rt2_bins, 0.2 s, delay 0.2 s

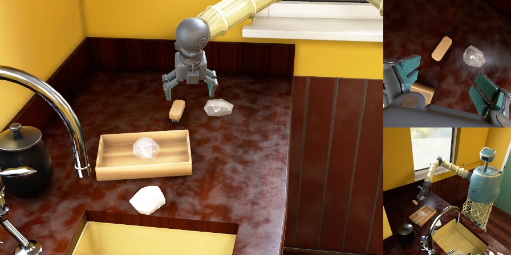R 845 -329 124, 13 -38 -91, -95 -31 -1, 112. Camera 565 1068 857, 17 -84 -51, -98 -17 -3

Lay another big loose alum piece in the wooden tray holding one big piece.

0 109 99 126 128 129 126 1
